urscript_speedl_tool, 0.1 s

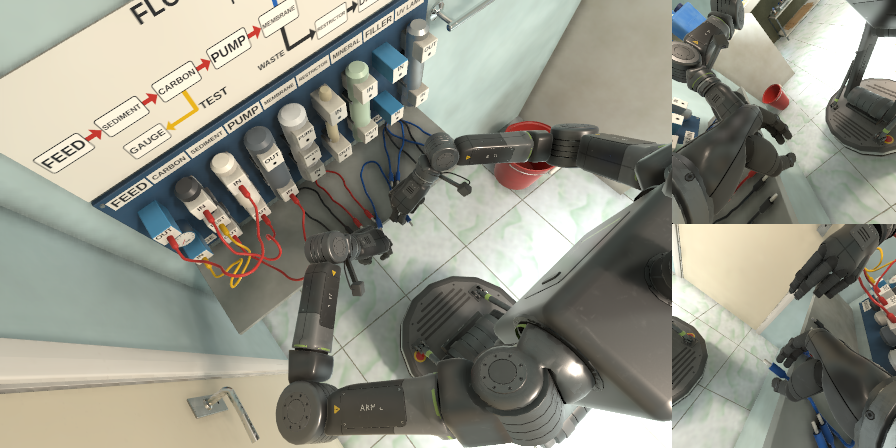R 93 959 401, -1 100 0, -78 0 -63, 24, tips 15 28 124, 23 66 125, 6 66 126, -10 39 63, -22 40 58. L -1 911 264, 0 100 0, -89 0 -46, 21, tips 15 -29 124, 24 -65 125, 7 -64 125, -10 -40 66, -21 -39 59. Base. Camera 972, -10 92 37, 99 11 0

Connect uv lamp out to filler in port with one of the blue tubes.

speedl(in_tool([-0.006, -0.004, 0.006, 0.01, 0.31, 0.00]), a=5) # right
rq_move(191) # right
set_thumb([0.000, 0.000, 0.000]) # right
set_index([0.000, 0.000, 0.000]) # right
set_middle([0.000, 0.000, 0.000]) # right
set_ring([0.000, 0.000, 0.000]) # right
set_little([0.000, 0.000, 0.000]) # right
speedl(in_tool([0.000, 0.000, 0.000, 0.00, 0.00, 0.00]), a=5) # left
rq_move(201) # left
set_thumb([0.000, 0.000, 0.000]) # left
set_index([0.000, 0.000, 0.000]) # left
set_middle([0.000, 0.000, 0.000]) # left
set_ring([0.000, 0.000, 0.000]) # left
set_little([0.000, 0.000, 0.000]) # left
set_base([0.000, 0.000, 0.00])
